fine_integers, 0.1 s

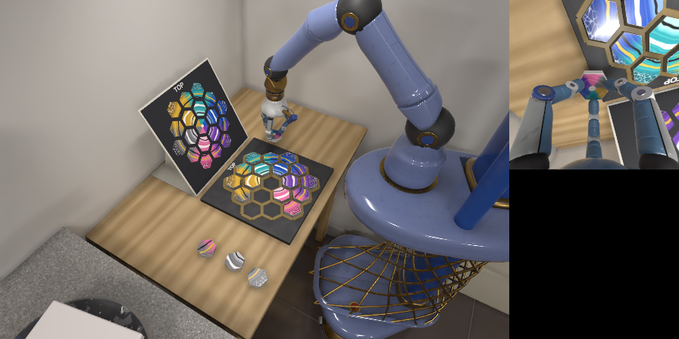R 475 -191 82, 0 0 -100, 94 33 0, 34, tips 0 -25 147, 22 14 147, -21 11 147. Base. Camera 374 728 892, 12 -66 -74, -99 -17 -1
47497,-19085,8236,18135,25649,49,3411,0,-2539,14678,2200,1424,14724,-2073,1121,14660,0,0,0

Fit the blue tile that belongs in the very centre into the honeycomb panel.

46760,-12300,8211,19062,25030,146,1962,0,-1333,14182,660,384,13974,-660,378,14005,-5,-1,1
